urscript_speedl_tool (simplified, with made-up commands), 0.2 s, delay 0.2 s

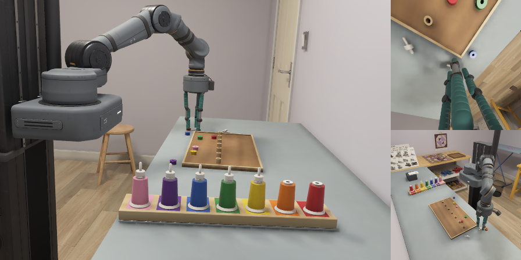R 9 306 1448, 1 100 1, -35 1 -94, 33. Base. Camera 335, 1 22 98, 100 -5 0

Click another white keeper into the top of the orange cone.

speedl(in_tool([0.000, 0.002, 0.004, -0.01, -0.01, 0.00]), a=5)
rq_move(255)
set_base([0.000, 0.000, 0.00])
